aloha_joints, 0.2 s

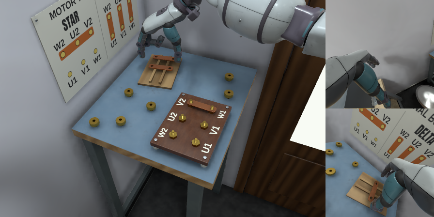R joints 54 28 0 47 40 -62 -34, 862 -542 63, 1 0 -100, 98 20 1, 64, tips 22 0 153, 21 115 155, 8 55 93. L joints 61 19 -27 92 23 -95 26, 825 151 329, 0 0 -100, -100 0 0, 119, tips 21 13 152, 30 -130 154, 6 -130 154. Torso joints 554. Base. Camera 518 105 570, 33 -62 -71, -90 -43 -4
[1.064, 0.333, -0.466, 1.598, 0.402, -1.664, 0.451, 1.00, 0.021, 0.013, 0.152, 0.030, -0.130, 0.154, 0.006, -0.130, 0.154, 0.942, 0.484, 0.001, 0.828, 0.692, -1.087, -0.593, 0.54, 0.022, 0.000, 0.153, 0.021, 0.115, 0.155, 0.008, 0.055, 0.093, 0.554, 0.000, 0.000, 0.000]

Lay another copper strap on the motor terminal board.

[1.064, 0.333, -0.466, 1.597, 0.402, -1.664, 0.451, 1.00, 0.021, 0.013, 0.152, 0.030, -0.130, 0.154, 0.006, -0.130, 0.154, 0.935, 0.482, 0.002, 0.829, 0.692, -1.082, -0.595, 0.54, 0.022, 0.000, 0.153, 0.021, 0.115, 0.154, 0.009, 0.055, 0.093, 0.554, 0.000, 0.000, 0.000]
